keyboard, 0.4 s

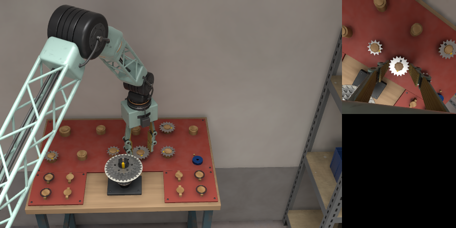R -88 1300 1289, 0 100 0, 89 0 46, 76. Base. Camera 1343, 2 65 76, 100 -3 0

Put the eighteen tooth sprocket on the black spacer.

> r2 x11
